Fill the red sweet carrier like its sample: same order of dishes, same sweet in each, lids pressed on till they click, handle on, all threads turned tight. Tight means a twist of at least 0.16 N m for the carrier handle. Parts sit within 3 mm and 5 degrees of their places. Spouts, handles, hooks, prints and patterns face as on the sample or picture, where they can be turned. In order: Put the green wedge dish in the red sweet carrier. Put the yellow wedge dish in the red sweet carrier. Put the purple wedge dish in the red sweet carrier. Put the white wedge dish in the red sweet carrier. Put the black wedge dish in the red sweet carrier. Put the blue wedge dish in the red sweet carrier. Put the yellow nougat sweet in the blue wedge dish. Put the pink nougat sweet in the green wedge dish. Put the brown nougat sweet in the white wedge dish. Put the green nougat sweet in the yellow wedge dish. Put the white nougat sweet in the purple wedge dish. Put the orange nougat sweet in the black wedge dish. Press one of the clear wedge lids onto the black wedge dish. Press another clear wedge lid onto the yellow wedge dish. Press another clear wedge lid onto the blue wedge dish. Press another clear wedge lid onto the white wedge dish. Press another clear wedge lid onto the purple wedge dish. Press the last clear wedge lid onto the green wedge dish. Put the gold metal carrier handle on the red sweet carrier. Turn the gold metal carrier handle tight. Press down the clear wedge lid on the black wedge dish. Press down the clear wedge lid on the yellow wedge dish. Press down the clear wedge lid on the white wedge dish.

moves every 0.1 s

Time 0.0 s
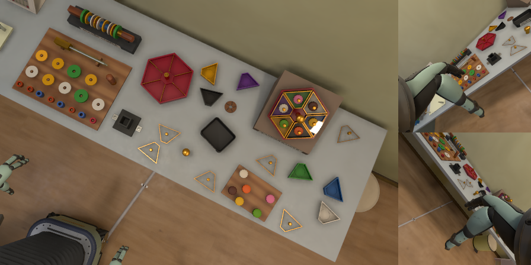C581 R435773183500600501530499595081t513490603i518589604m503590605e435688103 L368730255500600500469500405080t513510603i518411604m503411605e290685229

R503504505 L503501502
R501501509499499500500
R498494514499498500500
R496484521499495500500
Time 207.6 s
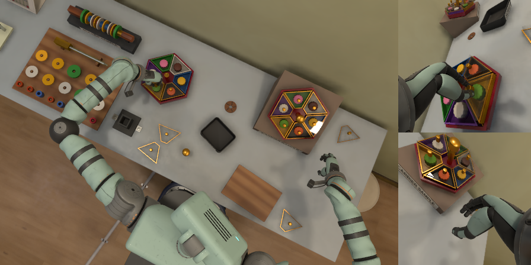C581 R618788265500600500537500593037t513515604i520563605m505564605e620728171 L459803349501600498402500481003t512474605i514454606m505462554e391750291

L500508499t501486496i502513495
L499511499t502485495
L499514499t502486496
L499514499
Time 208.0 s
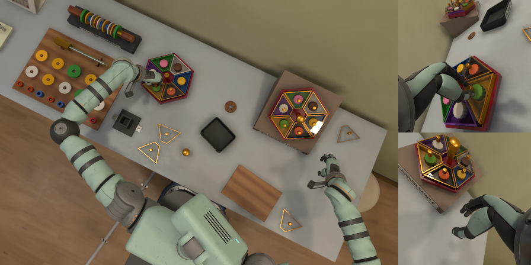C581 R619787265500600500537500593037t513515604i520563605m505564605e620728172 L459803349501600498402501480003t512475605i514455606m506462553e391751291

hold
hold
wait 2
Rt500498501i500504501m500496498
Rt500490502i498512502m499483489
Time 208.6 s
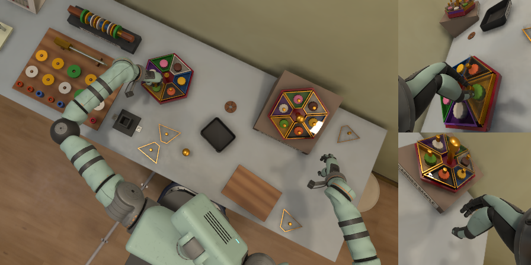C581 R619788265500600500537500593038t513513605i520566606m505561604e620728172 L459803349501600498402501480003t512475605i514455606m506462553e391751291

Rt500481501i495520500m499477476
Rt500479498i495520497m500479463
Rt500485497i495513497m501488472
Ri497507498m500496485
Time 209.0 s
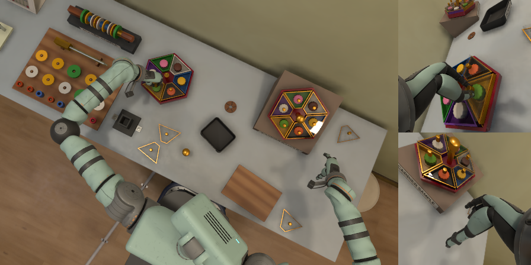C581 R619788265500600500537500593058t513492604i514588604m505536568e620728172 L459803349501600498402501480003t512475605i514455606m506462553e391751291

Rm501499494
Rm500500496
R500499502t500507501i499497501 L498513499
R504499506500502500500t500513501i499492501 L498507499
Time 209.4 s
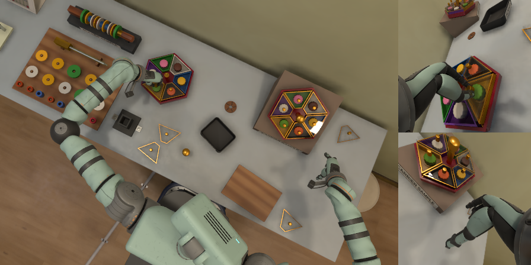C581 R619788265500600500537500593056t513494604i513588604m505536563e620728172 L459803349501600498402500480003t512475605i514455606m506462553e391751291

R509499511500505500500t500515501i500489501 L498500499t501489497i502510496
R518499518500509500500t500513500i500489500 L499499499t500496499i500503499
R526499523500512499500t500513500i500488500 Lt500501500i500499500
R534500528500515499500t500514500i500487500 Lt500502500
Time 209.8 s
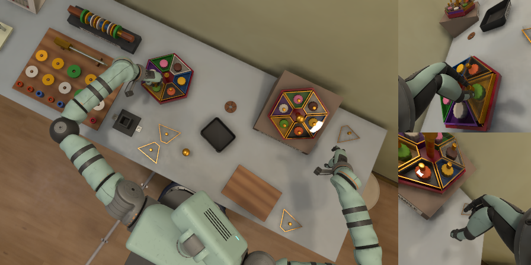C581 R629788275499600500551501586031t513511604i513572605m505536563e622730179 L459803349501600497402500481005t512476605i513454606m506462553e391750291

R539502533500517499500t500514500i500487500 Lt500502500i500498500
R540503536500518499500i500488500 Lt500503500i500498500
R541502536501519499500t500499500i500498500 L499498499t500505500i499492500m500500501
R541503535501519499500t501503499i501494499m500500498e490510552 L499491499t500504500i499488499m500501504
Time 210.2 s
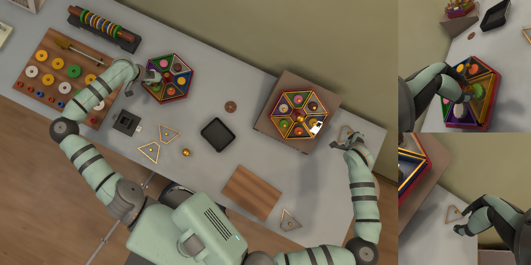C581 R647790290498600499572501569017t513520605i513562605m505536562e621735197 L459802349501600497402500481011t512480605i513449606m506463554e391750291

R539506534501518499500t500502500i500496500m500501500 L501482498t500501500i499491499
R531514527501514498500 L506470496500499500500t501498500i500496500m500502504
R522523518500510498500t500499500i500500501 L513462493501498501500t501497500i500500501m500500505
R513522509t500504499i500496499m500500499 L525464489502496501500
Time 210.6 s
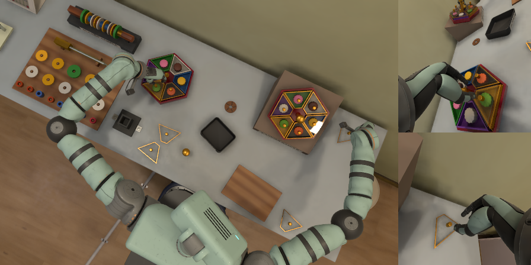C581 R659797301499600499584501555013t513522604i513558606m505537562e615741217 L463789347500600499402499478012t513479605i513443606m506464560e391745291

R505516502501502499500t500501500i500498500m501500500 L533471486501495500500
R501509499501501499500t500503499i500496499 L527479489501495500500m500500502
Rt500505499i500494499m500500498 L517485493501496500500
Rt500499500i500501500m500500501 L507492497500498499500
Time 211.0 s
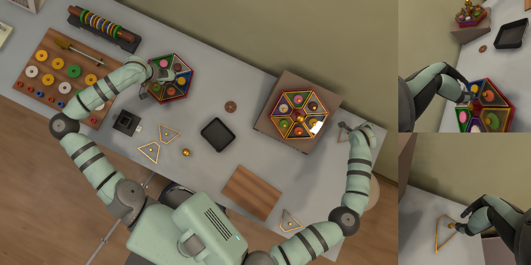C581 R660801302500600500584500554006t513526603i513553604m506537561e614744219 L474781343499600500404500472011t513478605i513443606m506464562e394742293

Rt500497501 L501498499
hold
hold
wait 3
R498499498
